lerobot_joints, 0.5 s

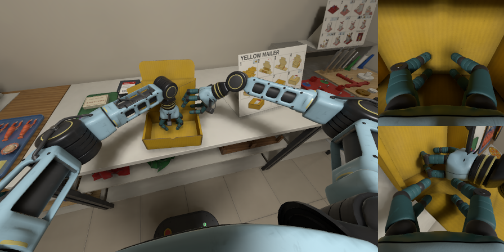R joints 83 55 -87 101 112 -42 -44, 547 -91 128, 30 72 -62, 6 64 77, 36, tips 19 -26 131, 19 26 131, -19 29 131, -19 -27 131. L joints 77 6 -80 64 73 -90 -38, 539 -4 19, 4 0 -100, 8 100 0, 36, tips 18 26 132, 19 -26 131, -19 -26 131, -19 26 131. Torso joints 606. Base. Head -10 50. Camera 126 -16 501, 63 -11 -77, -18 -98 0
{"right_j1.pos": 83.2, "right_j2.pos": 55.3, "right_j3.pos": -86.5, "right_j4.pos": 100.9, "right_j5.pos": 111.5, "right_j6.pos": -42.4, "right_j7.pos": -44.4, "right_grip.pos": 32, "right_thumb_x.pos": 18.8, "right_thumb_y.pos": -26.1, "right_thumb_z.pos": 131.2, "right_index_x.pos": 18.6, "right_index_y.pos": 25.9, "right_index_z.pos": 131.1, "right_middle_x.pos": -18.6, "right_middle_y.pos": 28.5, "right_middle_z.pos": 131.3, "right_ring_x.pos": -18.6, "right_ring_y.pos": -27.3, "right_ring_z.pos": 130.9, "left_j1.pos": 77.0, "left_j2.pos": 5.9, "left_j3.pos": -80.0, "left_j4.pos": 63.9, "left_j5.pos": 72.8, "left_j6.pos": -90.2, "left_j7.pos": -38.1, "left_grip.pos": 32, "left_thumb_x.pos": 18.0, "left_thumb_y.pos": 25.9, "left_thumb_z.pos": 131.5, "left_index_x.pos": 18.6, "left_index_y.pos": -26.0, "left_index_z.pos": 130.5, "left_middle_x.pos": -18.6, "left_middle_y.pos": -25.8, "left_middle_z.pos": 131.2, "left_ring_x.pos": -18.6, "left_ring_y.pos": 25.8, "left_ring_z.pos": 131.0, "t1.pos": 605.7, "forward.pos": 0.0, "left.pos": 0.0, "turn_left.pos": 0.0, "pan.pos": -10.4, "tilt.pos": 50.3}

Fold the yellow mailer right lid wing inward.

{"right_j1.pos": 89.8, "right_j2.pos": 66.5, "right_j3.pos": -89.3, "right_j4.pos": 116.2, "right_j5.pos": 107.4, "right_j6.pos": -52.0, "right_j7.pos": -37.0, "right_grip.pos": 32, "right_thumb_x.pos": 18.8, "right_thumb_y.pos": -26.1, "right_thumb_z.pos": 131.2, "right_index_x.pos": 18.6, "right_index_y.pos": 25.7, "right_index_z.pos": 131.1, "right_middle_x.pos": -18.6, "right_middle_y.pos": 25.2, "right_middle_z.pos": 131.4, "right_ring_x.pos": -18.6, "right_ring_y.pos": -26.7, "right_ring_z.pos": 130.9, "left_j1.pos": 75.7, "left_j2.pos": 6.9, "left_j3.pos": -80.3, "left_j4.pos": 65.0, "left_j5.pos": 72.2, "left_j6.pos": -88.4, "left_j7.pos": -37.7, "left_grip.pos": 35, "left_thumb_x.pos": 18.5, "left_thumb_y.pos": 29.4, "left_thumb_z.pos": 133.2, "left_index_x.pos": 18.6, "left_index_y.pos": -26.6, "left_index_z.pos": 131.1, "left_middle_x.pos": -18.6, "left_middle_y.pos": -25.5, "left_middle_z.pos": 131.3, "left_ring_x.pos": -18.6, "left_ring_y.pos": 25.8, "left_ring_z.pos": 131.1, "t1.pos": 606.7, "forward.pos": -0.1, "left.pos": 0.0, "turn_left.pos": 0.0, "pan.pos": -10.4, "tilt.pos": 50.3}
